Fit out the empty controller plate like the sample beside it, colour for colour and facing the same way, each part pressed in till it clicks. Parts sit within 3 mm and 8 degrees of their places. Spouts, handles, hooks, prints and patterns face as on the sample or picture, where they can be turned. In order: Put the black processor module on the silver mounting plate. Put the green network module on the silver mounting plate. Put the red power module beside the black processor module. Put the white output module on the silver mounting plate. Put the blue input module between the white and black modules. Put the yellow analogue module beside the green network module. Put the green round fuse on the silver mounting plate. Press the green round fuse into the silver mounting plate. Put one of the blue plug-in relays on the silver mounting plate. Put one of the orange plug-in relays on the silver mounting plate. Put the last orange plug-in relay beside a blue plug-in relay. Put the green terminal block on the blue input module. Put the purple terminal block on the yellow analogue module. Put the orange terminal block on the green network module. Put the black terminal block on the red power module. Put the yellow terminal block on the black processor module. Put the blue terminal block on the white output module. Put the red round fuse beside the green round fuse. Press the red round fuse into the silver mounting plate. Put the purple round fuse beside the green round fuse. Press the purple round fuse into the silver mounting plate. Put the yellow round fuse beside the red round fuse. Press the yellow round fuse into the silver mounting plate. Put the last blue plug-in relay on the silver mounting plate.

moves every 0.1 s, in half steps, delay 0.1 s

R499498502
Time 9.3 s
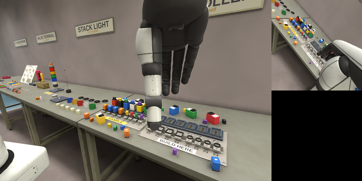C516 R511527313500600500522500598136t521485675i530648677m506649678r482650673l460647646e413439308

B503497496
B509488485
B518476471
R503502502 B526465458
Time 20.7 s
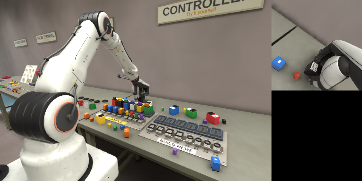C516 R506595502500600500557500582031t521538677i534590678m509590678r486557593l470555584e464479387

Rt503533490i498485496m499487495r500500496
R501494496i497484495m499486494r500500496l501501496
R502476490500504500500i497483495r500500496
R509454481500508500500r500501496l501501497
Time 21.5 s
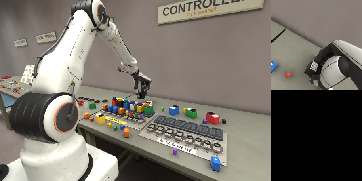C516 R510579491500600502571499570029t521540677i533590678m509590678r486558583l470558575e462469376

R534476428498538501500r499501497l500501498
R534484428498538500500
R532486427498536500500r500502499
R534486426496536499500
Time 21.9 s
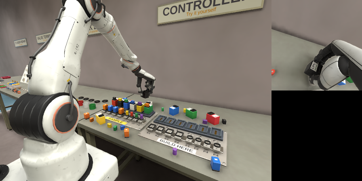C516 R517575478500600502586499550029t521540677i533590678m509590678r486559580l469559573e461464370

R534490426496538499500
R534492426498538500500
R534496426498538500500
R534498428496536501500
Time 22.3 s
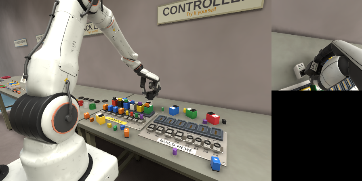C516 R524573463500600502597499525029t521540677i533590678m509590678r486560580l469559573e460461364

R534500426496538501500
R534502428498538500500
R534508428498538500500
R534514426498538500500
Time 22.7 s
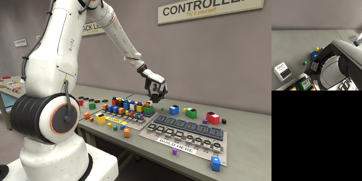C516 R532574445500600502600500493029t521540677i533590678m509590678r486560580l469559573e461459360

R534522428498536500500
R534528426498538500500
R532532425496538499500
R532530427496536499500
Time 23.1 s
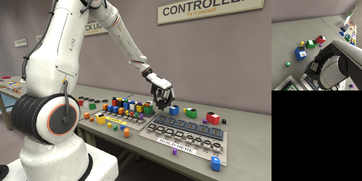C516 R539580430500600501594500465029t521540677i533590678m509590678r486560580l469559573e464460360

R529528437498532500500
R525524446498528500500
R518518459498520500500
R510510476498512500500
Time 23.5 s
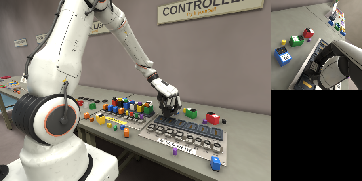C516 R544585419500600501585500448029t521540677i533590678m509590678r486560580l469559573e467461361

R503504486498506500500
hold
hold
hold
hold
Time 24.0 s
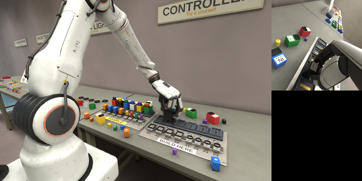C516 R545586417501600500583499445029t521540677i533590678m509590678r486560580l469559573e469462361

hold
R498498500
hold
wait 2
R503500488504502499500
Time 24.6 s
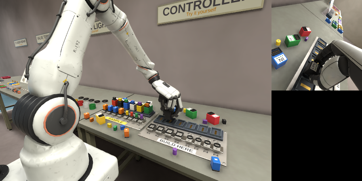C516 R545586417501600500583499445029t521540677i533590678m509590678r486560580l469559573e469462361

R505504479509502498500
R504510482
R499514494
R498522500
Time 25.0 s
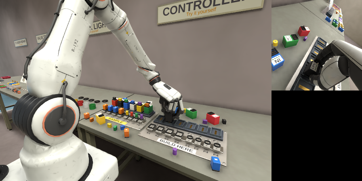C516 R546588415501600504583501444029t521540677i533590678m509590678r486560580l469559573e468461359

R499528498
R497534497t502531490i498483494m500486495r499501499
R495538495t504531490
R495534495
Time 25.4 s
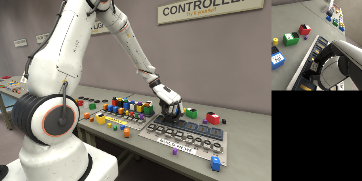C516 R546591415503600504583500444028t521539677i533589678m509589676r485561580l469559573e470462361

hold
hold
R495520497t502517496i499492498m499493498
R495510497t500500501i500499500m500499500l500500501
R495504497t500499500i500501500m500501500l500500501
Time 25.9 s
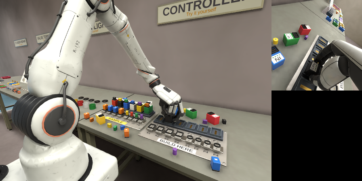C516 R546591415502600503583500444030t521538677i534590678m509590676r485561580l469559573e470462361

R495500497t500498500i500501500m500501500l501500500
Ri500501500m500502500l501500500
R497494497t499497500i500502500m500502500
R499474498t499491499i499511499m500509500r501497504l501498503
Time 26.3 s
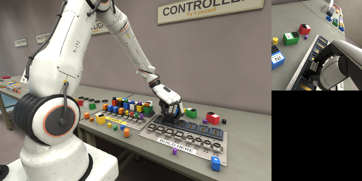C516 R546591414502600503583500444033t522538677i534592678m509593677r485561580l469559573e469462361

R502450500500498500500t500487500i499514500m500512501r501496505l500499505
R511432505500490500500t500494500i500509500m500509501r500498508l500499505
R522426509500484500500m500503501r500499505l501499505
R533450516500474502500r500500503l501500504
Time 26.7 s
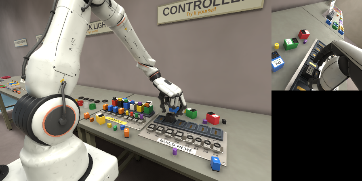C516 R547580415502600504586500448056t521527677i533605678m509604678r486557587l469558578e467459356

R540482522498468501500t500501500r500500503l500500502
R545498525498464500500r500500503l500500502
R545500525500464498500r500500503
R546500523500464498500r500500503l501499502
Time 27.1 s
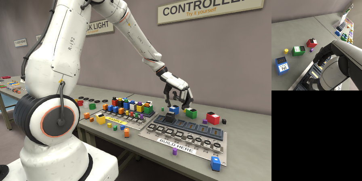C516 R556575420500600502596501471055t521528677i534604678m509604678r486557591l469557582e468458354

R546500523500466498500
R546504523500466498500
R545508525500464498500r500500501l501499501
R545512525500464500500
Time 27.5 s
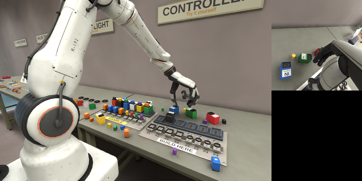C516 R566576426499600500600501497055t521528677i534604678m509604678r486557593l470556584e472460355

R545512525502464499500
R544512523502464499500
R544512523502466499500
R540514520501470496500
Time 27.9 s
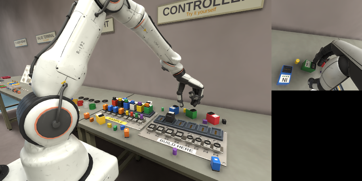C516 R578579432499600500596501527055t521528677i534604678m509604678r486557594l470555584e481465358

R531518516501476496500
R520516511502482499500
R513514505502490499500
hold
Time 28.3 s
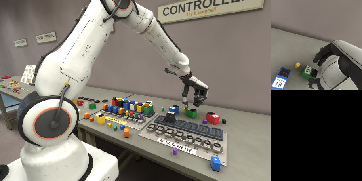C516 R583582435500600499592500540055t521528677i534604678m509604678r486557594l470555584e485468359

R500504500
R498500500502500500500
hold
hold
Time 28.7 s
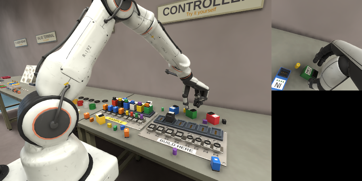C516 R583583435500600500591500541055t521528677i534604678m509604678r486557594l470555584e486468359

R498518500500498500500t500503500i500497500m500497500
R496538499t500505500i500495500m500495500
R497546497i500495500m500495500
R498536500t500504500i500495500m500495500
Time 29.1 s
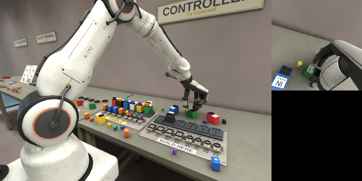C516 R583590435500600500591500542046t521532677i534600678m509599678r486557594l470555584e488470361

R498522500t500504500i500495500m500495500
R498510500t500504500i500495500m500495500
Rt500504500i500495500m500495500
Rt500504500i500495500m500495500
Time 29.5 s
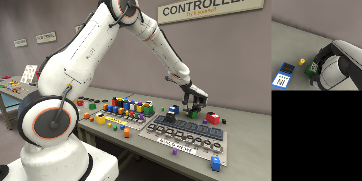C516 R583593435500600500591500542036t521536677i534594678m509594678r486557594l470555584e489472362

Rt500504500i500495500m500495500
Rt500501500i500499500m500499500
Rt501512497i499495498m499495497r500501498l500500498
Rt502524493i498490496m499490495r500500496l500500496
Rt503531490i498486495m499486494r500500496l501500496
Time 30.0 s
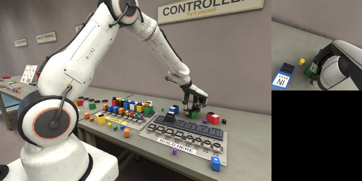C516 R583593435500600500591500542031t521538677i534591678m509591678r486557593l470555584e489472362

R499494498r500500496l501501496
R500480490500504500500i498485496m499485495r500500496l501501496
R503464480500510500500r500500496
R507450463500522500500r500501496l500501497
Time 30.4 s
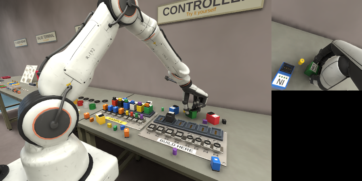C516 R583591434500600500592500540029t522540676i533591678m508590678r486557587l470557578e488470360

R509450445500532500500m500486494r499501496l500501497
R511462437500536500500
R511478437498536500500t502530491r499501497l500501497
R511492437498536500500
